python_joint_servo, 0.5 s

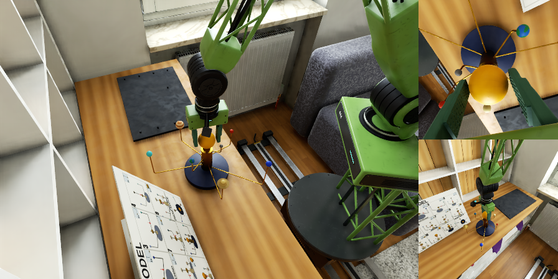R joints -19 31 124 -1 25 87, 658 201 161, 0 0 -100, 92 39 0, 61. Torso joints 636. Base. Camera 581 738 786, 9 -66 -75, -99 -14 1
arm.servo_j([-0.326, 0.547, 2.166, -0.011, 0.431, 1.511])
arm.gripper.move(0.061)
torso.move(0.636)
base.move(0.000, 0.000, 0.000)

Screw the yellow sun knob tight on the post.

arm.servo_j([-0.324, 0.545, 2.169, -0.011, 0.425, 0.682])
